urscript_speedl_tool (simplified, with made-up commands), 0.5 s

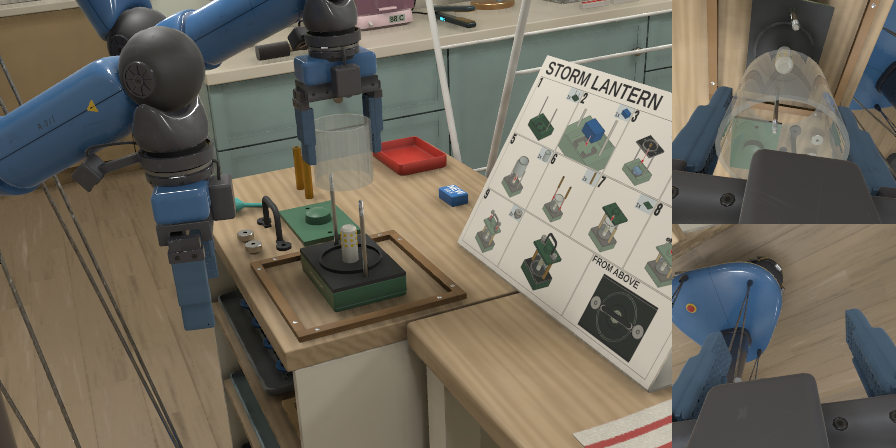R -165 379 721, 1 100 0, 10 0 -99, 94. L -19 339 1018, 0 100 0, -94 0 -35, 80. Base. Camera 539, -3 40 92, 100 8 0

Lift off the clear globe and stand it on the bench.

right: speedl(in_tool([0.000, 0.000, 0.000, 0.00, 0.00, 0.00]), a=5)
right: rq_move(0)
left: speedl(in_tool([-0.071, -0.127, 0.035, 0.00, 0.00, 0.00]), a=5)
left: rq_move(68)
set_base([0.000, 0.000, 0.000])
